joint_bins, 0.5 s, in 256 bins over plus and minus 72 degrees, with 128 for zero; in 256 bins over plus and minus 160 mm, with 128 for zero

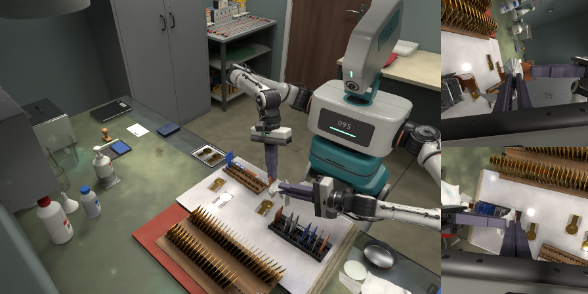R joints 122 37 -98 99 114 -79 57, 471 -90 242, 18 25 -95, 12 -96 -24, 1. L joints 76 47 -79 109 130 -28 33, 466 -46 201, 13 -96 -25, -5 -26 96, 10. Torso joints 250. Base. Camera 1140 313 942, -57 -55 -60, -68 73 -3

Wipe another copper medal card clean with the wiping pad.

128 128 128 128 128 128 128 0 127 126 131 124 128 125 127 0 128 128 128 128
